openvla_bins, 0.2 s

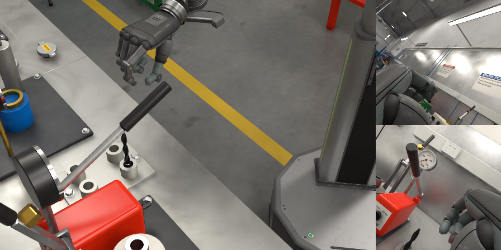R -103 -82 1044, -30 91 28, -53 9 -84, 18, tips 20 31 128, 20 81 130, 7 51 88, -12 48 79, -25 47 71. L 850 138 794, -66 50 -56, -68 -9 73, 114, tips 18 13 147, 25 -124 148, 5 -124 149, -15 -125 145, -33 -123 122. Camera 855, -1 -72 -69

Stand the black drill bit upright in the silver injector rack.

129 128 128 128 128 128 40 128 128 128 128 128 128 128 128 128 128 128 128 128 128 128 128 128 128 128 128 128 255 128 128 128 128 128 128 128 128 128 128 128 128 128 128 128
